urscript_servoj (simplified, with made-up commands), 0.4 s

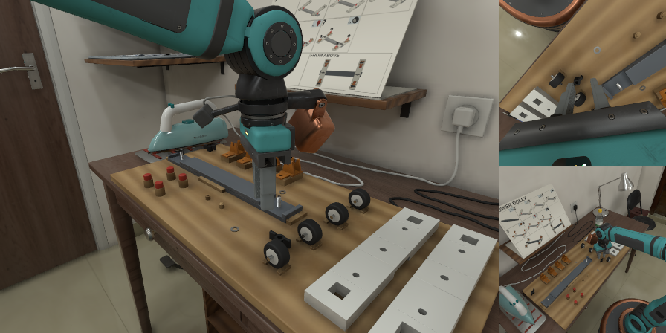R joints -8 -16 125 0 70 15, 476 57 863, 1 -1 -100, 12 99 0, 30. Camera 315 -322 1084, 32 87 -38, 94 -35 -2
servoj([-0.1410, -0.2725, 2.1785, -0.0072, 1.2277, 0.2634])
rq_move(186)

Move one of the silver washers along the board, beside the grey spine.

servoj([-0.2742, -0.2891, 2.2844, -0.0009, 1.1464, 0.4192])
